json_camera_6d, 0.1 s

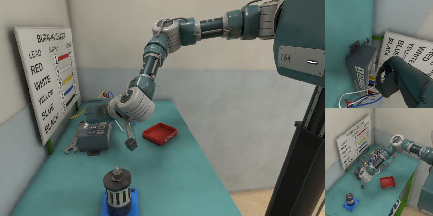R -210 33 631, -22 10 97, -97 7 -23, 0, tips 18 39 107, 19 51 108, 7 44 63, -9 41 57, -21 41 52. Base. Camera 1194, 4 -92 -39
{"arm": {"position": [-0.210, 0.033, 0.631], "rotation": [0.089, 0.993, -0.080, -0.970, 0.068, -0.232], "gripper": 0.000, "thumb": [0.018, 0.039, 0.107], "index": [0.019, 0.051, 0.108], "middle": [0.007, 0.044, 0.063], "ring": [-0.009, 0.041, 0.057], "little": [-0.021, 0.041, 0.052]}, "base": [0.000, 0.000, 0.000]}

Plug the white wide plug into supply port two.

{"arm": {"position": [-0.209, 0.041, 0.635], "rotation": [0.097, 0.992, -0.076, -0.971, 0.078, -0.228], "gripper": 0.000, "thumb": [0.019, 0.052, 0.099], "index": [0.022, 0.039, 0.100], "middle": [0.007, 0.045, 0.063], "ring": [-0.010, 0.042, 0.056], "little": [-0.021, 0.041, 0.051]}, "base": [0.000, 0.000, 0.000]}
